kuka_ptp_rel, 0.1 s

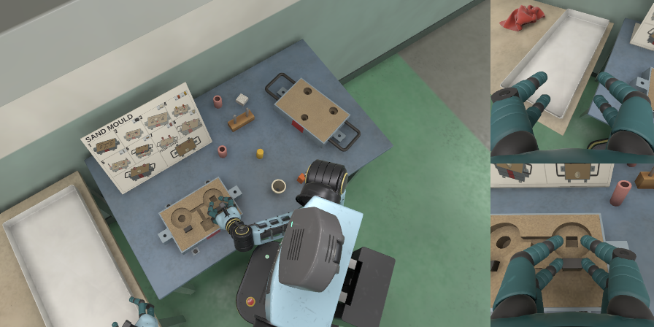R joints -18 5 -41 113 -57 -83 165, 379 -143 936, 63 -45 -63, -58 -81 0, 22, tips 19 -19 131, 19 19 131, -19 20 131, -19 -20 131. L joints -15 19 16 135 31 -70 83, 476 301 1083, 78 -13 -61, -17 -99 0, 65, tips 19 41 131, 19 -41 131, -19 -41 131, -19 40 131. Torso joints 847. Base. Camera 161 143 2324, 13 -32 -94, -93 -37 0

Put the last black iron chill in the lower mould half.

R: PTP_REL {A1 0.03, A2 -0.01, A3 0.08, A4 -0.52, A5 -0.01, A6 0.33, A7 0.38}
L: GRIP(65.6)
